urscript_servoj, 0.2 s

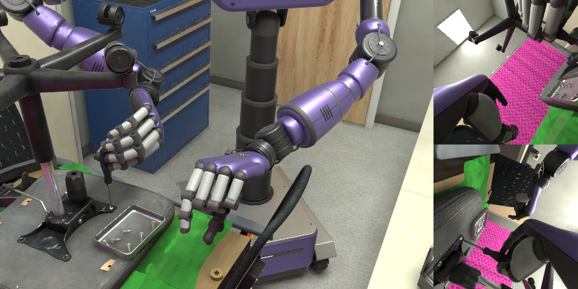R joints -1 79 -54 135 -50 -82 36, 538 -651 906, 53 -83 -20, 85 53 6, 26, tips 26 56 218, 37 107 219, 7 109 219, -21 102 213, -48 106 191. L joints 59 -15 -93 49 120 19 -68, 812 -474 846, 55 -51 -66, -27 64 -72, 45, tips 27 -33 218, 27 -132 220, 11 -76 130, -17 -71 116, -37 -68 104. Torso joints 506. Camera 1647 -705 1605, -81 26 -52, 29 96 2
servoj([-0.0129, 1.3781, -0.9446, 2.3551, -0.8691, -1.4245, 0.6236]) # right
rq_move(216) # right
set_thumb([0.026, 0.056, 0.218]) # right
set_index([0.037, 0.107, 0.219]) # right
set_middle([0.007, 0.109, 0.219]) # right
set_ring([-0.021, 0.102, 0.213]) # right
set_little([-0.048, 0.106, 0.191]) # right
servoj([1.0313, -0.2670, -1.6176, 0.8514, 2.0887, 0.3320, -1.1942]) # left
rq_move(187) # left
set_thumb([0.027, -0.033, 0.218]) # left
set_index([0.027, -0.132, 0.220]) # left
set_middle([0.011, -0.076, 0.130]) # left
set_ring([-0.017, -0.071, 0.116]) # left
set_little([-0.037, -0.068, 0.104]) # left
set_torso([0.506])

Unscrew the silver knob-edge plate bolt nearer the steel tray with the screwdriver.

servoj([-0.0572, 1.5080, -0.9736, 2.3405, -0.9767, -1.2890, 0.7826]) # right
rq_move(238) # right
set_thumb([0.028, 0.084, 0.209]) # right
set_index([0.036, 0.090, 0.214]) # right
set_middle([0.008, 0.099, 0.215]) # right
servoj([1.0309, -0.2668, -1.6169, 0.8512, 2.0860, 0.3314, -1.1918]) # left
set_index([0.026, -0.131, 0.220]) # left
set_middle([0.011, -0.076, 0.129]) # left
set_ring([-0.018, -0.071, 0.115]) # left
